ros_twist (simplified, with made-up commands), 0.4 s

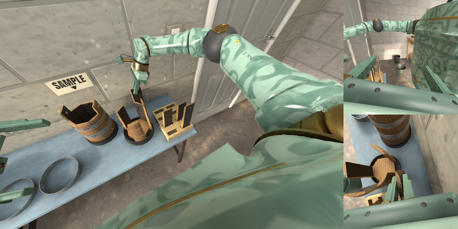R 592 -96 228, 2 43 -91, 100 -6 -1, 12. L 294 151 417, -27 -96 -7, -94 28 -19, 110. Base. Head -30 53. Camera 111 -36 626, 52 -30 -80, -50 -87 0

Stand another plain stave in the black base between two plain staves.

right_twist: {linear: {x: -0.027, y: 0.128, z: -0.038}, angular: {x: -0.02, y: 0.01, z: -0.10}}
right_gripper: {position: 0.009}
left_twist: {linear: {x: 0.000, y: 0.000, z: 0.000}, angular: {x: 0.00, y: 0.00, z: 0.00}}
left_gripper: {position: 0.110}
cmd_vel: {linear: {x: 0.000, y: 0.000}, angular: {z: 0.000}}
head: {pan: 0.00, tilt: 0.00}
